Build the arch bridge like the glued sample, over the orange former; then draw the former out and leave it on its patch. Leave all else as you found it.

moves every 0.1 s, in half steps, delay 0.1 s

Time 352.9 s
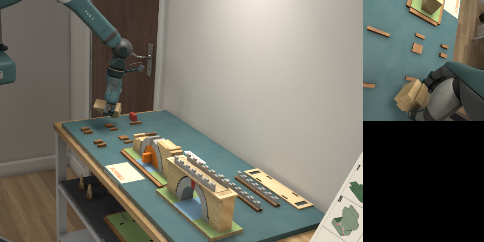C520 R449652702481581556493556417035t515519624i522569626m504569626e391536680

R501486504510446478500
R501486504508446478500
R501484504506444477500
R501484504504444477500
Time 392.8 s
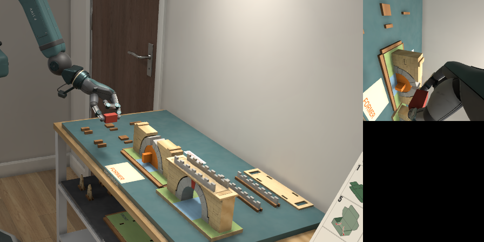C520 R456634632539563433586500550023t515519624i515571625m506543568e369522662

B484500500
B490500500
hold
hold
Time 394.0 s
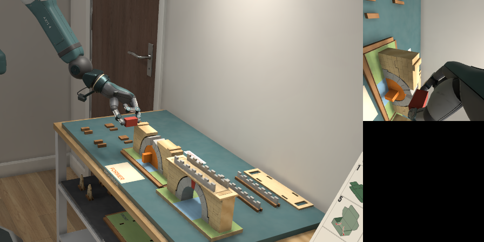C520 R476637631539563432586501550023t515519624i515571625m506543568e374535666

R574510481500500500500
R554508486
R539510491
R521512494
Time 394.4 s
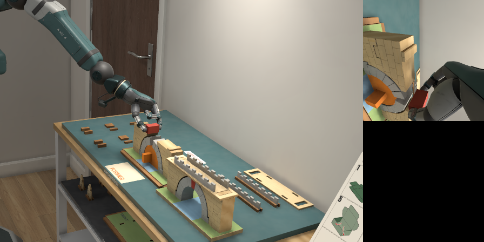C520 R492639626538563432586502550023t515519624i515571625m506543568e380549664

R508512499
R502508502
R500504502
R500502500
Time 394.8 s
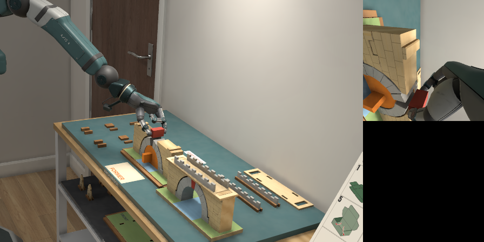C520 R495641625538563432586501550023t515519624i515571625m506543568e382554664

hold
hold
hold
R500514500
R500528500502500502500
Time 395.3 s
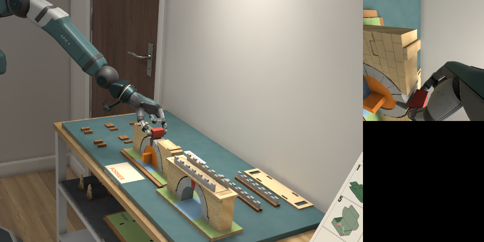C520 R495642625538563432586501550023t515519624i515571625m506543568e382554664

R500530500
R500522500
R500516500
R500510500
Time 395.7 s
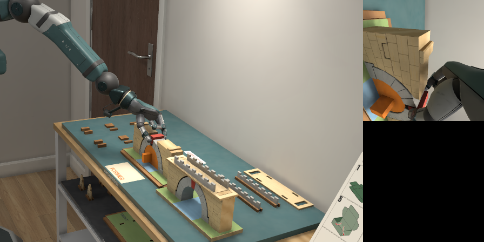C520 R495647625538564433587502550023t515519624i515571625m506543568e383558663

hold
hold
hold
R500502500500500500500t501502500i500498500
Rt500499500i500499500
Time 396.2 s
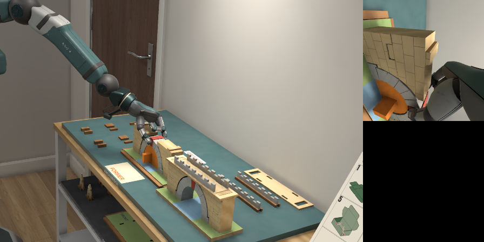C520 R495649625538563433587501550023t515519624i515571625m506543568e383559663

Rt500498500i500502500
Rt500496500i500504500
Rt500492500i500510500m500500502
Rt500495500m500500504
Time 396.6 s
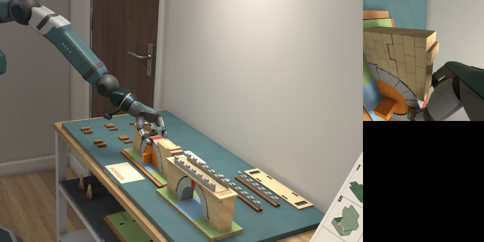C520 R495649625538564433587501550026t515517624i515572625m506543568e383560663

Rm500500504
Rm500500504
hold
hold
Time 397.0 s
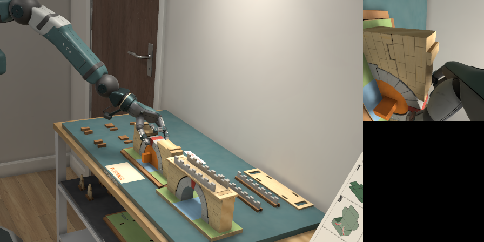C520 R495649625538564433587502550035t515512624i515581625m506543573e383560663

R495492505
R490478514500498500500
R486454525506500499500
R486430535514504499500
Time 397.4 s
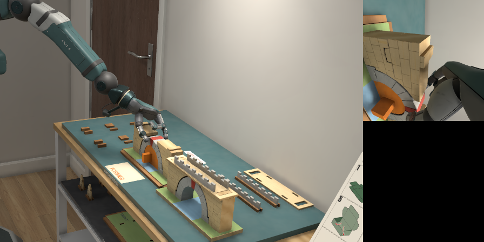C520 R494646627538564433586501550035t515512624i515581625m506543574e383557664

R483426550522508500500
R478442569527508501500
R475462586527506501500
R473480596527504501500
